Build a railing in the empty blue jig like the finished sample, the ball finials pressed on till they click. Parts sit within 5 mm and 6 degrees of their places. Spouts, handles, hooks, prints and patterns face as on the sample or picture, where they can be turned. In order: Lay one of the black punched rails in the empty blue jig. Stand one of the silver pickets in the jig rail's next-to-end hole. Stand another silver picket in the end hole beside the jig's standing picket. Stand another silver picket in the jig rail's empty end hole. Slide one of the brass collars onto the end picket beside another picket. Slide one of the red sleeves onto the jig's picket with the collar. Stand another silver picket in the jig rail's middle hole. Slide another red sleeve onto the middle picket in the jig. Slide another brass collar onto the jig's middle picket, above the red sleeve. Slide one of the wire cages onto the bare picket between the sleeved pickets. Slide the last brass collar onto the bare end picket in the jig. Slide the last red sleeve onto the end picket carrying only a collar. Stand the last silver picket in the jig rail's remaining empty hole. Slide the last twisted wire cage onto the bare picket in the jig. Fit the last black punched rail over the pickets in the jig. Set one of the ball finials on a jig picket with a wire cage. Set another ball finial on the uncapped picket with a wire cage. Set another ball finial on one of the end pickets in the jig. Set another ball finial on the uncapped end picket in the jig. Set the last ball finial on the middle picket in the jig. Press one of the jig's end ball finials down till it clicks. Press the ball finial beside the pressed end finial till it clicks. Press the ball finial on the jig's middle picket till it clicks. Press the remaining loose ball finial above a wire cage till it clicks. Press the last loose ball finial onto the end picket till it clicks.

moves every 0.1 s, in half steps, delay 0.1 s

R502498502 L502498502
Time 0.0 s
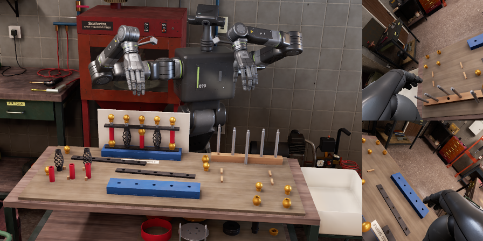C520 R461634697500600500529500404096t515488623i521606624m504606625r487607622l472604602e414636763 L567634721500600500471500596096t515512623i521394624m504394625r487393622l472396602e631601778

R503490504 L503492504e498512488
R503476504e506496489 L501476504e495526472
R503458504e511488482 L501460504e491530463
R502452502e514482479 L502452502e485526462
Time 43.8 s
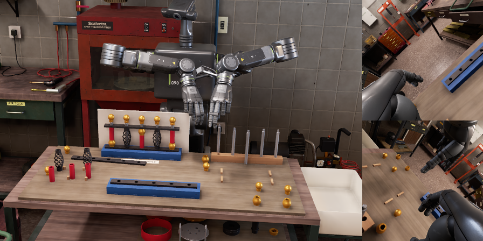C520 R525665701503600491527490404049t515516624i524580625m506579625r490540566l478539559e438605721 L537653661498600491524509597096t515512623i524394624m506394625r490460566l479461560e612599731

R605492548t501505500i500496500m500497500r500500499l500500499
R593510529t500499500i500499500m500499500r500500501l501500500e599522488
R570522513t500504500i500497500m500497500r500500499e573548485
R541528505t500499500i500499500m500499500r500500501l500500501e544562484
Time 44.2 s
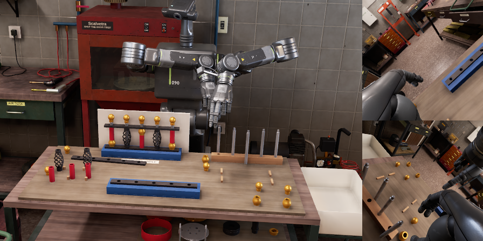C520 R543666707502600491527491404044t515518624i524577625m506577625r490540566l479539559e458608719 L538653661497600491524509597096t515512623i524394624m506394625r490460566l479461560e612599730

R517520501
hold
hold
hold
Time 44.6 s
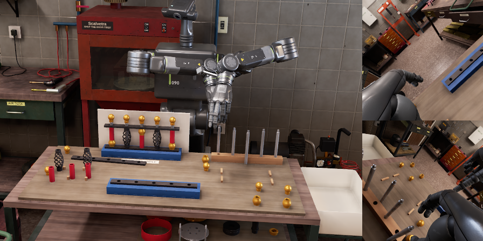C520 R545668707502600491527491404044t515517624i524576625m506576625r490540566l478539560e460613718 L537653661498600491524509597096t515512623i524394624m506394625r490460566l479461560e612598730

hold
R499512503t500505500i500495500m500495500e501526494
R498526504e502544492
R499542506t500505500i500495500m500495500e504554491
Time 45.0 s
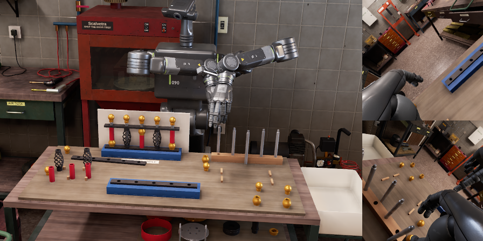C520 R546671707502600491527491404037t515521624i524572625m506572625r490540566l478539560e460617717 L537653661497600491524509597096t515512623i524394624m506394625r490460566l479461560e612598731

R499546506t500504500i500495500m500495500e503554493
R499542506t500504500i500495500m500495500e504550495
R499534506t500504500i500495500m500495500e502546496
R500518504t500505500i500495500m500495500e501530497
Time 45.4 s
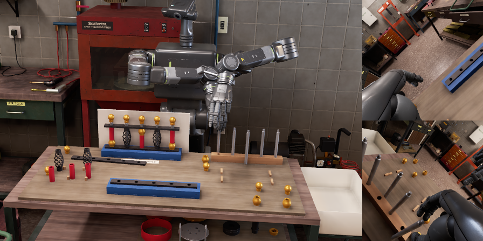C520 R546679708502600491527491404026t515525625i524567625m506567625r490540566l478539560e461626716 L537653661497600491524509597096t515512623i524394624m506394625r490460566l479461560e612598730

Rt500505500i500495500m500495500e502514499
Rt500505500i500495500m500495500
Rt500505500i500494500m500495500
R497500502t499505500i500494500m500495500
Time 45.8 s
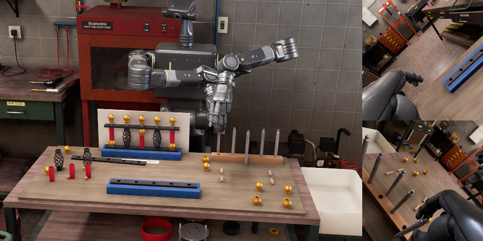C520 R546680708502600491527491404013t516532625i524559626m506560625r490540566l478539560e461628716 L537653661497600491524509597096t515512623i524394624m506394625r490460566l479461560e612598731

Rt499505500i500494500m500495500
Rt500505500i500494500m500495500
Rt500505500i500494500m500495500
Rt500503499i500498499m500499499
